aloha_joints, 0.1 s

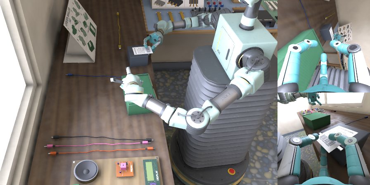R joints -21 58 11 101 -50 65 -165, 401 -341 880, 52 85 -8, 66 -46 -59, 30, tips 0 -23 147, 20 11 146, -20 12 147. L joints 70 32 -69 77 -68 67 -75, 570 4 961, -4 -93 -37, 18 -37 91, 37, tips 0 27 147, 23 -13 146, -24 -14 146. Torso joints 305. Base. Camera 720 1084 1892, -13 -71 -69, -99 15 3
[1.226, 0.557, -1.201, 1.349, -1.180, 1.176, -1.303, 0.26, 0.000, 0.027, 0.147, 0.023, -0.013, 0.146, -0.024, -0.014, 0.146, -0.370, 1.019, 0.201, 1.757, -0.879, 1.131, -2.884, 0.21, 0.000, -0.023, 0.147, 0.020, 0.011, 0.146, -0.020, 0.012, 0.147, 0.305, 0.000, 0.000, 0.000]

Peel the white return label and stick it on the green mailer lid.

[1.226, 0.557, -1.200, 1.349, -1.179, 1.176, -1.303, 0.27, 0.000, 0.027, 0.147, 0.023, -0.014, 0.146, -0.023, -0.014, 0.146, -0.369, 1.019, 0.200, 1.756, -0.878, 1.132, -2.885, 0.16, 0.000, -0.017, 0.147, 0.016, 0.009, 0.146, -0.015, 0.009, 0.147, 0.305, 0.000, 0.000, 0.000]
